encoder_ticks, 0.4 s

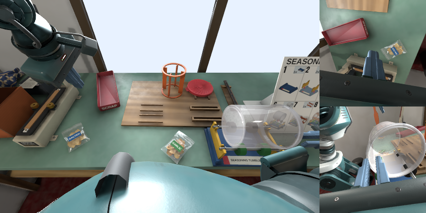R joints 101 127 -122 92 -17 104 -114, 161 -449 159, 27 96 -4, 96 -27 0, 14. L joints 139 33 -123 115 -74 67 -44, 444 129 256, 34 0 -94, -85 43 -30, 0. Torso joints 353. Base. Head -15 48. Camera 105 -20 479, 65 -17 -74, -26 -97 0
3199,3494,662,3092,1860,3234,752,14,3626,2427,653,3359,1209,2809,1550,0,353,0,0,2048,1878,2595

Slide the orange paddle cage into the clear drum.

3136,3408,896,3080,1815,3192,911,14,3626,2427,653,3359,1209,2809,1549,0,353,0,0,2048,1878,2595
